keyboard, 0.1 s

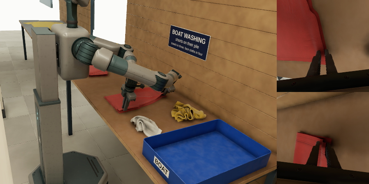R 263 778 1812, -13 80 59, 40 58 -71, 21. L -33 780 1507, -15 95 27, 47 31 -83, 14. Base. Camera 1611, 3 40 92, 100 -8 0

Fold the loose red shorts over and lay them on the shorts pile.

R> d1 r14 s8 k2 e2 z12 L> d1 r13 w4 k2 e2 z17
